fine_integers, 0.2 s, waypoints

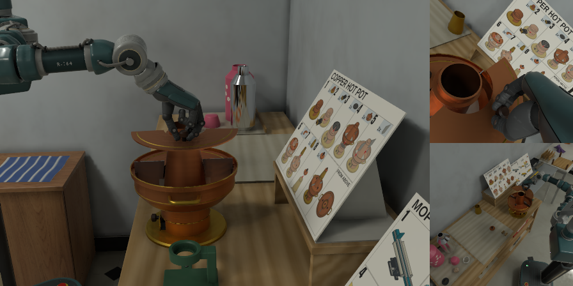R 298 -642 291, 3 5 -100, 96 -29 1, 8, tips 15 35 124, 23 55 125, 6 60 125, -10 43 56, -22 42 51. Base. Camera -171 -1500 623, 51 79 -34, 84 -55 -1
29758,-64218,29111,-25064,-18520,-787,778,1476,3497,12365,2327,5504,12450,632,6046,12478,-990,4288,5611,-2196,4224,5076,0,0,0

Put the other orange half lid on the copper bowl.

29758,-64218,24611,-25096,-18518,-784,0,1534,5000,11863,2257,4912,12227,563,5205,12130,-1006,4271,5602,-2147,4181,5104,70,-6,3
